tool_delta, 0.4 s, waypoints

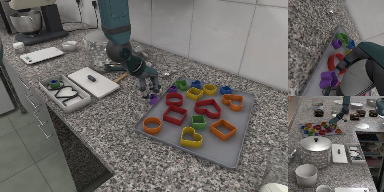R 19 425 630, 18 97 -17, 62 2 78, 15, tips 15 25 124, 15 66 125, 6 44 69. Base. Camera 498, -2 56 83, 100 3 0

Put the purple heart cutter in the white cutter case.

R560477469529542542485t500504499i500496499m500500500
